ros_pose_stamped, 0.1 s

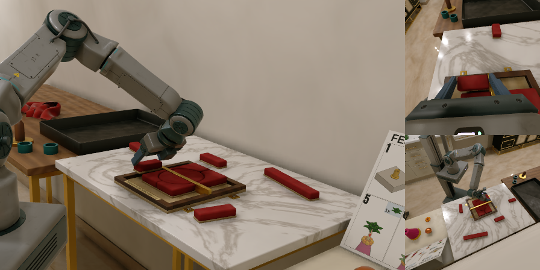R 575 -215 66, 52 53 -67, 70 -71 -1, 76. Base. Camera -771 -482 515, 96 8 -27, 10 -99 4
pose: {position: {x: 0.5755, y: -0.2148, z: 0.0657}, orientation: {x: -0.847, y: -0.345, z: -0.373, w: 0.159}}
gripper: {position: 0.0761}
base: {forward: 0.0000, left: 0.0000, turn_left: 0.000}

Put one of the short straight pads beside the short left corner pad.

pose: {position: {x: 0.5757, y: -0.2189, z: 0.0566}, orientation: {x: -0.846, y: -0.347, z: -0.373, w: 0.159}}
gripper: {position: 0.0721}
